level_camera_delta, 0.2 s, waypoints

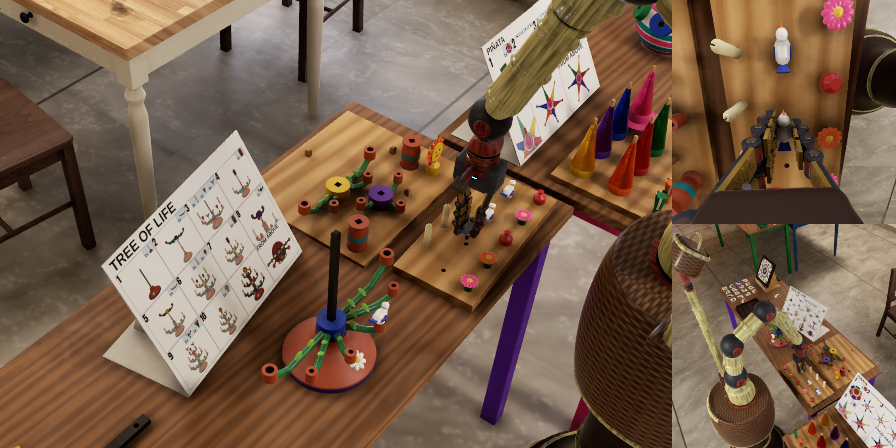R 324 1310 1386, -1 100 1, 82 1 -57, 19. Base. Camera 1387, 3 69 72, 100 -4 0

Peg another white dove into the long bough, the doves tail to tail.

R495471490499491500492 B500500500
